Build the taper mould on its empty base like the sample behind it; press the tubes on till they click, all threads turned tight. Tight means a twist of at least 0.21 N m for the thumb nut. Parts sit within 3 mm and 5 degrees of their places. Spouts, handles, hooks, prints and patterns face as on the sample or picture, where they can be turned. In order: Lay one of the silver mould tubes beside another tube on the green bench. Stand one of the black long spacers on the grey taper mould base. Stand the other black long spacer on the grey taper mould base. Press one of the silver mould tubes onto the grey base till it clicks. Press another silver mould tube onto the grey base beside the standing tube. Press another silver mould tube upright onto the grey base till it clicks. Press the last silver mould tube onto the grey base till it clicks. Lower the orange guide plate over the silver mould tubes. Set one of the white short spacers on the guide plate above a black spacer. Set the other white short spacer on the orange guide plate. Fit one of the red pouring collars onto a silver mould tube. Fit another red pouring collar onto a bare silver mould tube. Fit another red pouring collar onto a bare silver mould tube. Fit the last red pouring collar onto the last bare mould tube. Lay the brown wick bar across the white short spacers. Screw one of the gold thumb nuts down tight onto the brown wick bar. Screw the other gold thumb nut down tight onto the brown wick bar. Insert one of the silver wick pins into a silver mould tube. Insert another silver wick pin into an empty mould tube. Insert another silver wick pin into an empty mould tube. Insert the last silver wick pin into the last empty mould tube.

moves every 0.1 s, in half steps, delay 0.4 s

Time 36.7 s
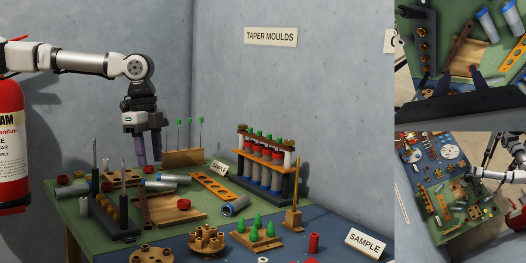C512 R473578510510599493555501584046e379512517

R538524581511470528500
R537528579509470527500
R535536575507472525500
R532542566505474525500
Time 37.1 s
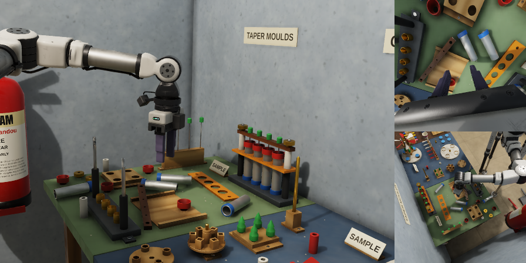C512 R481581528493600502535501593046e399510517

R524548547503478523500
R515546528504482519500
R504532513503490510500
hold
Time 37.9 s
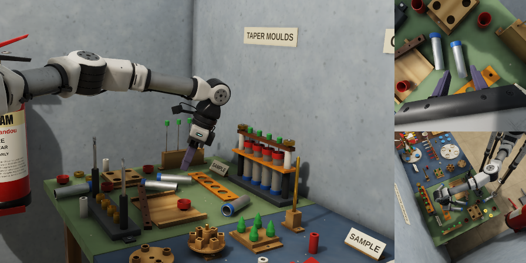C512 R491594549463593502504500600046e432523509

R498544500
R498544500500500500460
R500536500500500500460
R500526500500500500460
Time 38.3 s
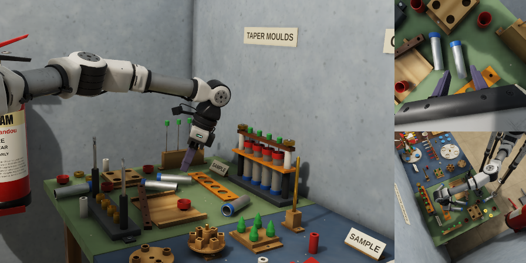C512 R490596549463593502505500600046e432524509

R500514500
R500506500500500500470
hold
hold
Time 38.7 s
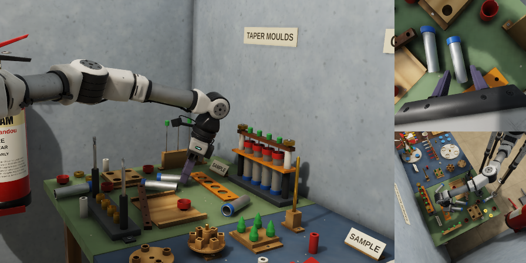C512 R490604549463593502505500600038e433529509

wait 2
R500474500
R500444500500500498500
R499422494500504486500
R494426481497508473500
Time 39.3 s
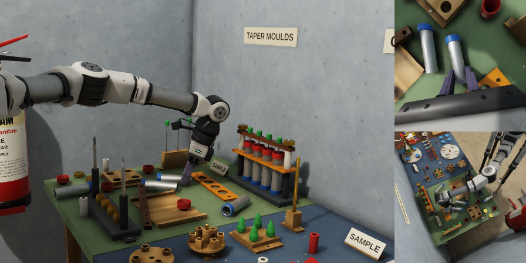C512 R490604549463593502505499600025e433529509

R488436468496510465500
R482448453494510463500
R477456443495512461500
R473462438493512461500
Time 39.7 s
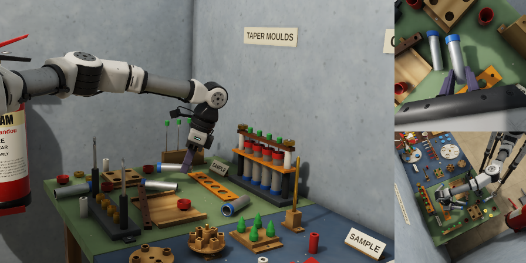C512 R490592548472596503508499600025e424520512

R472470434491512461500
R472474432491512463500
R470478432491512463500
R470478432489512462500
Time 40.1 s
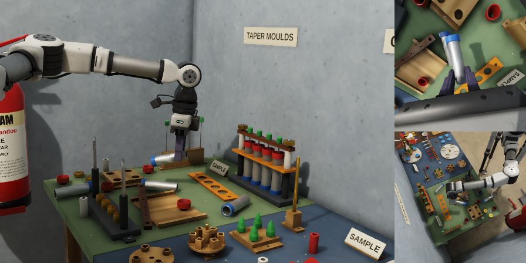C512 R486583537498600501515499599025e399512517

R470482430489512460500
R470482430489512460500
R468484430487512462500
R469486428486512464500
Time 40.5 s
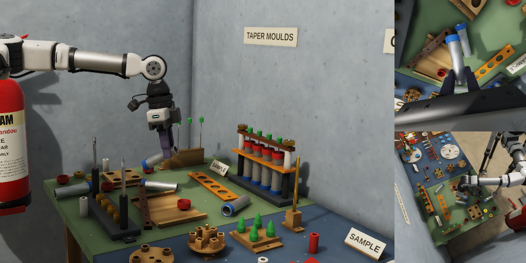C512 R480578523524597494523500597025e376515517

R469488428486512464500
R467490427484514464500
R464490429484514464500
R464492429484512464500
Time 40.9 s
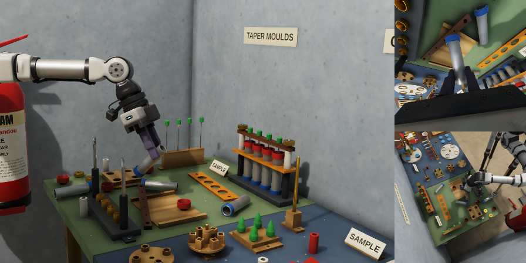C512 R474574509548586484531501595025e355525512

R465494427482512464500
R467498427482512464500
R464502429482512466500
R466508431482512468500
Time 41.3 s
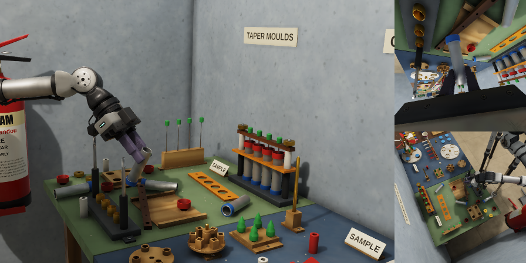C512 R467572494567569471540501592025e339543501

R473518444484512470500
R481524459487510476500
R489518478492506487500
hold
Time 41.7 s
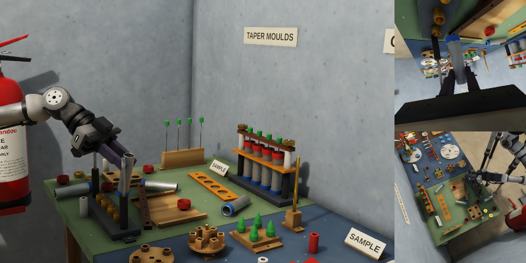C512 R460572479578546458547501588025e328565484

hold
hold
hold
hold
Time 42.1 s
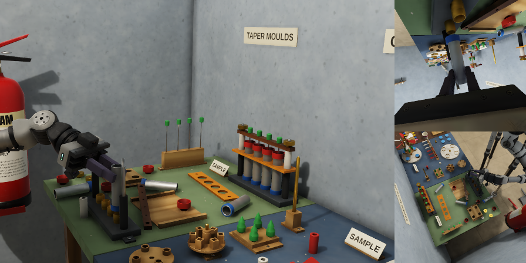C512 R458575474581533452551501586025e327575473

R500504500
R500510500
R500512500
R500512502
R500512502
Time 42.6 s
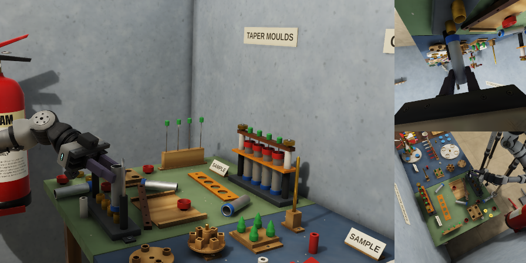C512 R458575474581534452551501586025e327575473

R500514500
R500512500
R500508500
hold
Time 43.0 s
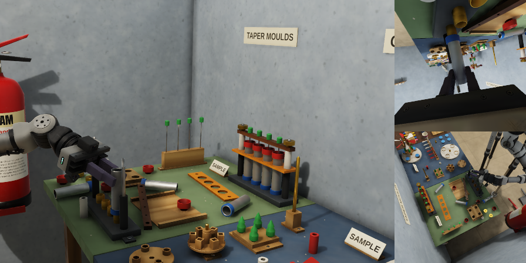C512 R458578474581534452551501586025e327576472

hold
hold
R500506500
R500514500
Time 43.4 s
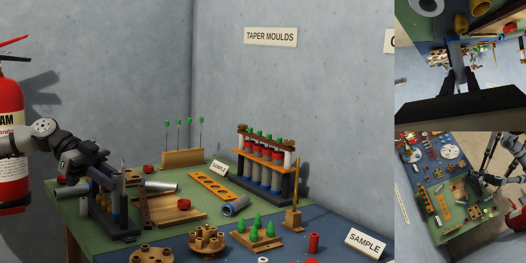C512 R458579474581534452551501586025e327577471

R500520500
R500518500
R500516500
R500518500
R502522500
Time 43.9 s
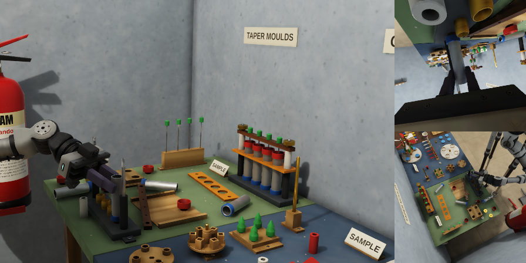C512 R458582474581533452551501586025e327577471

R500524500
R500524500501502504500
hold
hold
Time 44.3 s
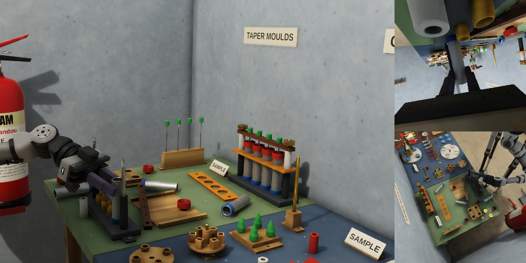C512 R458582474582532452550501586025e327579469

hold
R500510500
R500502500503502506515
R500500500
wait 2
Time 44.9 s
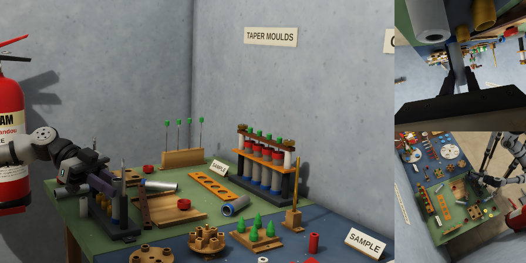C512 R458583474582531452550501586025e327579469

hold
hold
R500496498500500500500
R500472500498498498500
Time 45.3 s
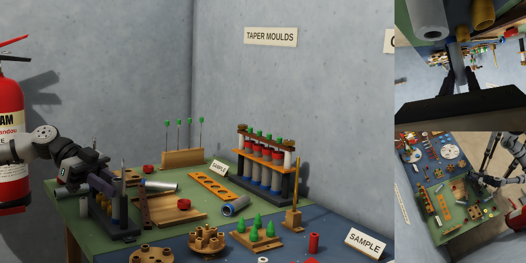C512 R458583474581533452551501586040e327578470

R500444502499498496506e501494508
R501428508503498504500e502470534
R506432517508496515500e501442561
R512454532513492524500e508412580
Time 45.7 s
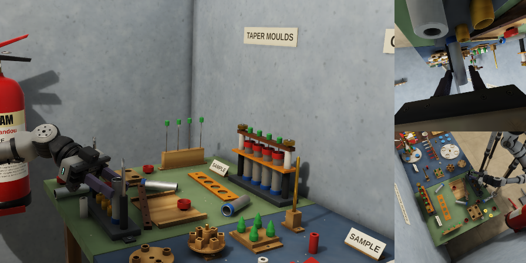C512 R458582474581533452551501586040e327577471

R518480547516492530500
R523498557518490534500
R523506561518490534500
R523510561518490534500
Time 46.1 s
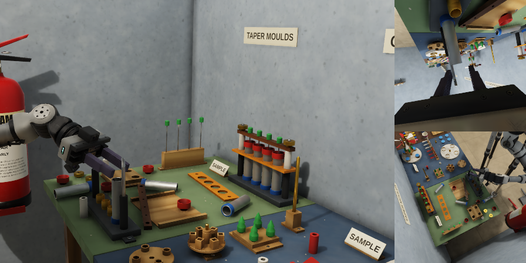C512 R458569476580539455549501587046e328567481

R521514561518490536500
R521516561518490536500
R519518561516490536500
R519518559516490536500
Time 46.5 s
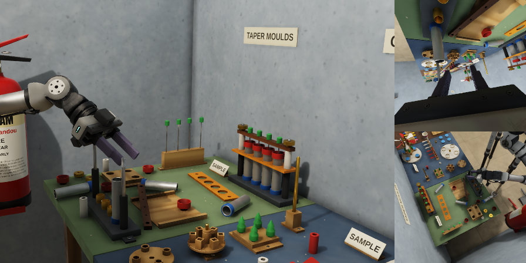C512 R463569488570563466543501590046e335545498

R519518559515490538500
R517520559513490538500
R517522559513490538500
R515524558513490538500
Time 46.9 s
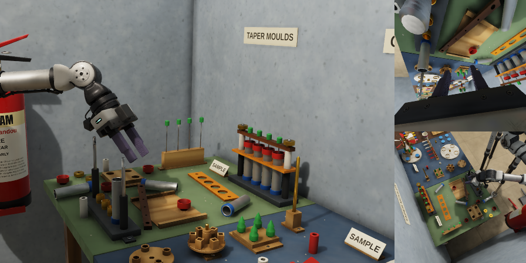C512 R467572500553582478537501593046e347527508

R515522556513490538500
R515524554511490538500
R513526554511490540500
R514530552511490540500
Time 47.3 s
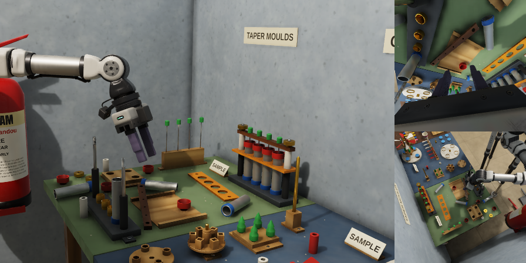C512 R470577512530595489530501595046e365514514

R514530550511492540500
R512534548509492537500
R509538543509490537500
R504544533507490537500
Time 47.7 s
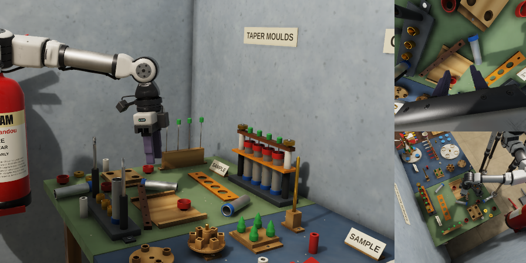C512 R472582524503600498523501597046e385508516

R503542523506492533500
R501528512504496521500
hold
hold
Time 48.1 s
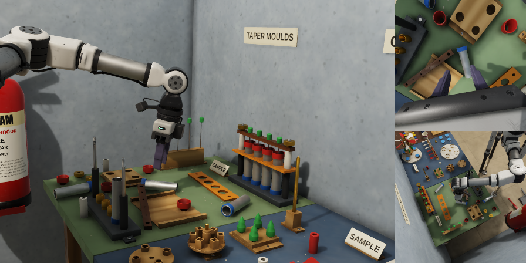C512 R474589533476597504517500599046e405511516

hold
hold
R500518500
R498534500
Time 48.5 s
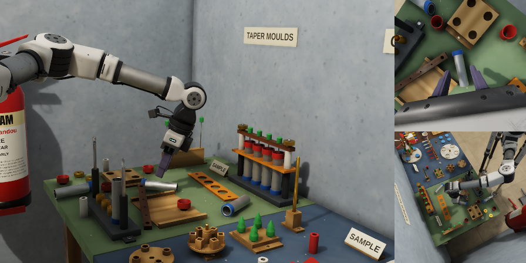C512 R475594535464593505514500599046e411513515

R498546500
R500542500500500500460
R500536500500500500460
R500528500500500500460
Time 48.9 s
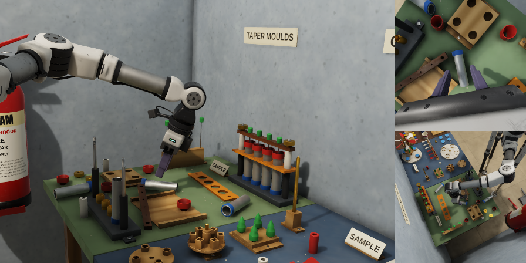C512 R474596535464593505514500599046e411515516

hold
R500504498500500500460
R500500500500500500471
hold
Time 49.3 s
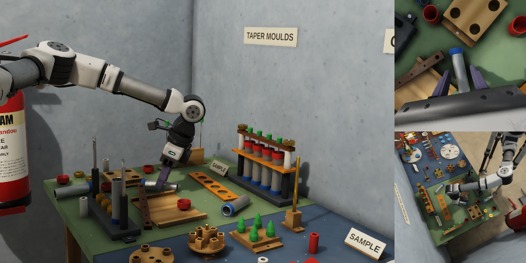C512 R474604535464593505514500599046e412519516

hold
hold
hold
R502474498499500492500
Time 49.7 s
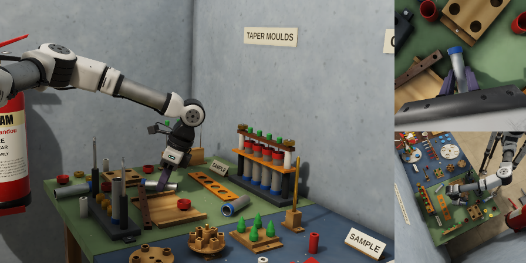C512 R474605535464593505514501599025e412519516

R501448494498502482500
R498430488495502471500
R495430479494502465500
R492434471493502461500
R487438462493504461500
R483440458491504461500
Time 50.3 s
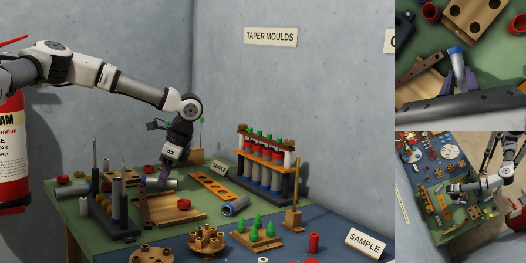C512 R474599535472596504515500599025e404514517

R482442453491504461500
R480448451491502461500
R476452447491502461500
R475456442491504461500
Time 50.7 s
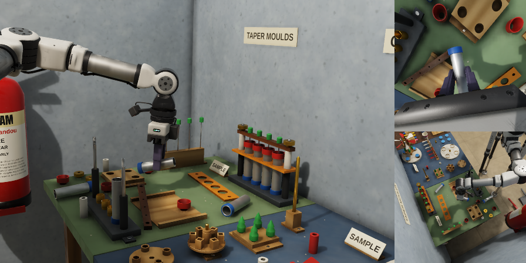C512 R473585528498600500517500599025e383509516

R473458442491504461500
R473462440491504461500
R469468438491504461500
R468476434491504461500
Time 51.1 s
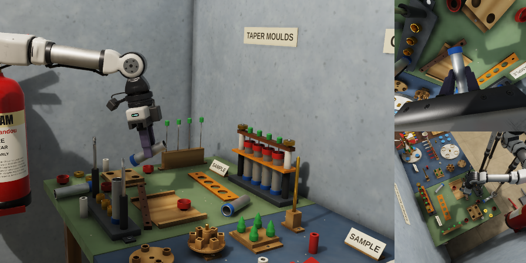C512 R468574518526596494519501598025e361511512

R468482434489502460500
R468494434489504462500
R468506436491504463500
R469524442491504463500
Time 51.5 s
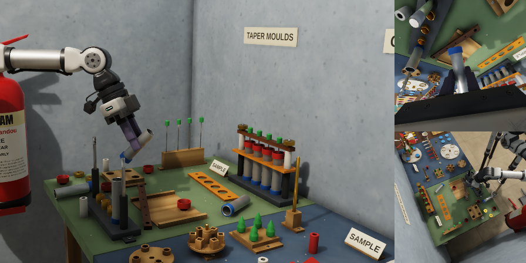C512 R463567505552585488522500598025e340522503

R474538448489504460500
R483552462489504460500
R489558472489504462500
R494556483490502469500
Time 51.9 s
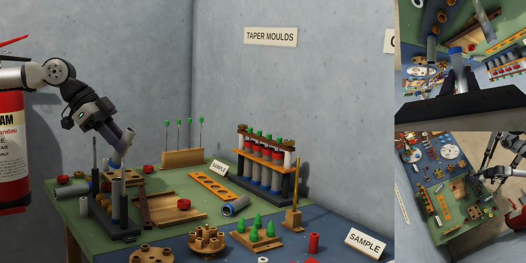C512 R456566491572566482524501597025e323542487

R497548492493502473500
R500530496496502483500
hold
R500502500
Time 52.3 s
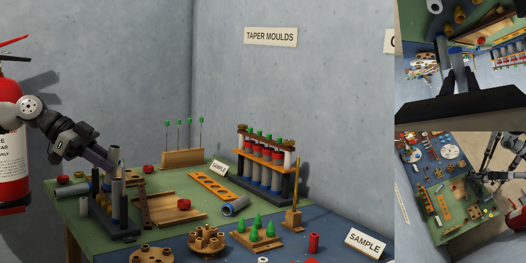C512 R453576484587542476526501597025e318569465

hold
hold
hold
R500502500
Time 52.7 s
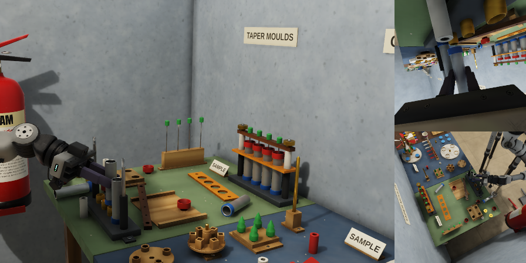C512 R454581483591532474527501596025e319575459

R500508500
R500512500
R500512500
R500512500
R500512500
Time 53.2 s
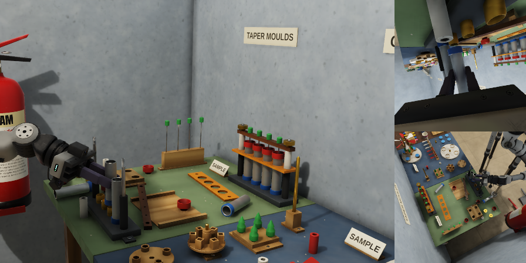C512 R453582483591533474527501596025e319576459

R500512500
R500508500
hold
hold
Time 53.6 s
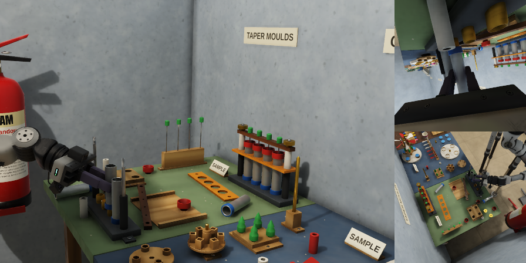C512 R454584483591533474527501596025e320576458

R500508500
R500516500
R500520500e503512490
R500518500e503510490
R500516500e503508492
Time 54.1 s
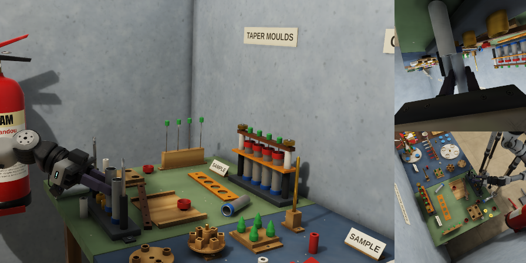C512 R454585483591533474527501596025e320577458

R500520500
R500524500
R500526500
hold
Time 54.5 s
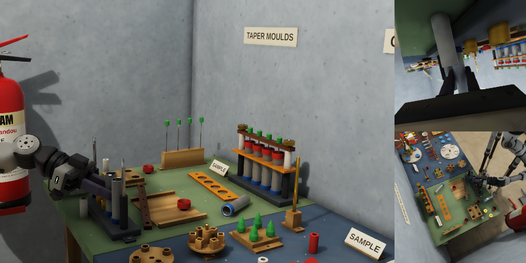C512 R453588483591532474527501596025e320579456

hold
hold
R498510500
R498502500501502508515
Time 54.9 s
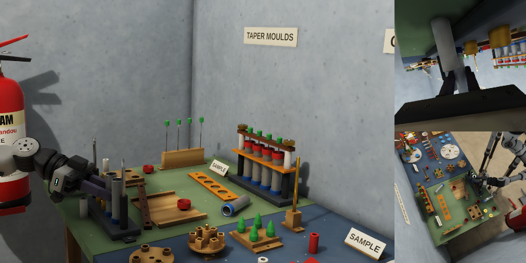C512 R454589483592530475526501596025e321580455

hold
R500500500501500504500
hold
R496498501
R479494507500496500500
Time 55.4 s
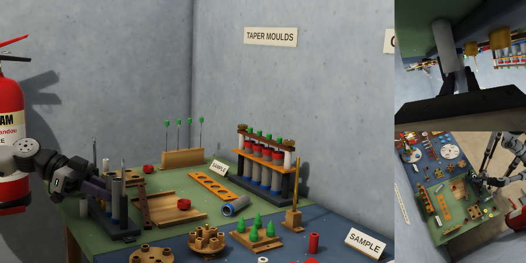C512 R454589483591532474527501596025e320579456

R460488515498490502500
R449486522497482508500
R448488528496476514500
R451492534494474515500e468456468
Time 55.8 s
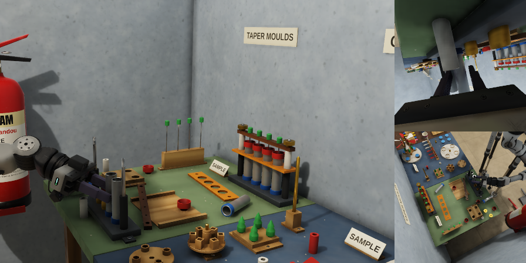C512 R453589483591533475527501596040e319578455

R453492540494474515500e471456474
R452494542492474515500e476454483
R454494543492474517500e475450489
R456496545492472515500e479448491
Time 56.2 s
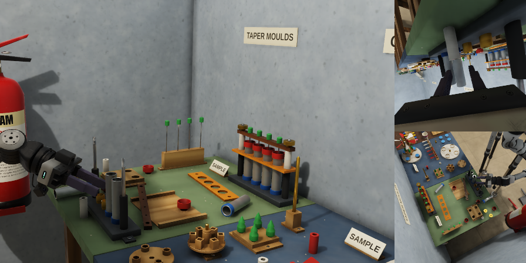C512 R443586488592538486513504599040e312570447

R458498547492472515500e482450496
R460500549490472515500
R459502551488472515500
R460504549488472513500
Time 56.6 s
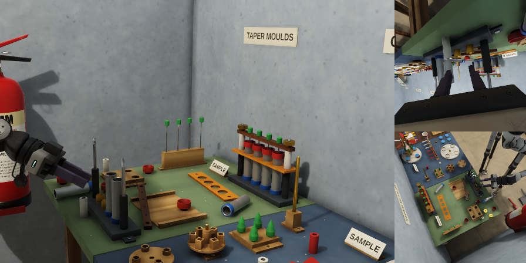C512 R433585497588548500494510599040e307560444

R462504550488472513500
R464508550488472513500
R466514550486472512500
R468522544487472510500
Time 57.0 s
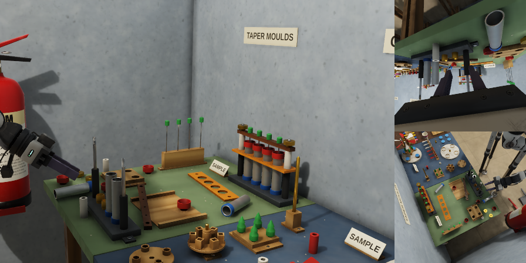C512 R425585507581557513473516595040e305550445

R475526535487476508500
R485520520493484505500
hold
hold
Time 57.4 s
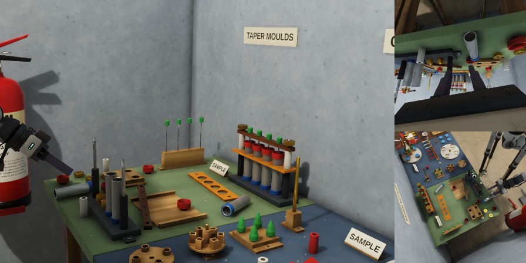C512 R417588517572566522454521586040e304542449

hold
R500518500
R500536500
R502544500
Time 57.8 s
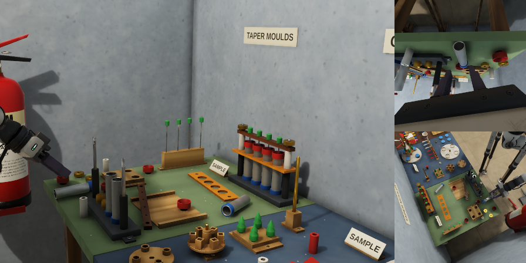C512 R415591520568569526445523580040e304541450

R502542498
R500536498
R498528500
R500514500498500500500
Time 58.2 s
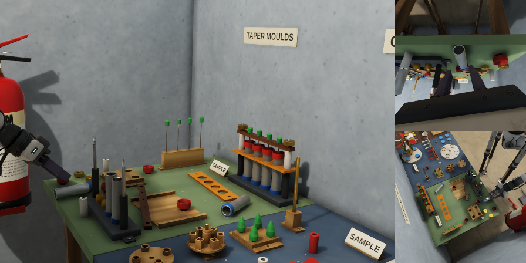C512 R415595520568569526445523581040e304544450

hold
hold
R500500500500500500460
hold
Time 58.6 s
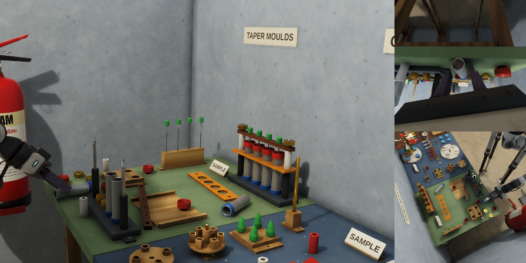C512 R415602520568569526446523581040e305547450

hold
hold
hold
hold
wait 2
